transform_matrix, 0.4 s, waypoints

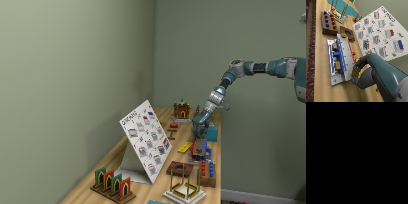R 555 -129 85, 0 0 -100, 84 54 0, 21, tips 14 28 124, 24 64 125, 6 62 125, -10 43 56, -22 42 51. Base. Camera 877 1297 617, -4 -97 -24, -100 3 3
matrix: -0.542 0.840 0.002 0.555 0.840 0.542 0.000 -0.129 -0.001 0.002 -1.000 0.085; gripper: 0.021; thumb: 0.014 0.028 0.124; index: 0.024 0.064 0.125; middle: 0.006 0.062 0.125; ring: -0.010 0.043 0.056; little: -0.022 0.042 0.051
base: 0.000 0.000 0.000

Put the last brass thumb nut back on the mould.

matrix: -0.280 0.960 -0.006 0.554 0.960 0.280 -0.002 -0.128 0.000 -0.006 -1.000 0.085; gripper: 0.006; thumb: 0.016 0.038 0.122; index: 0.023 0.056 0.123; middle: 0.006 0.058 0.123; ring: -0.011 0.042 0.056; little: -0.021 0.042 0.050
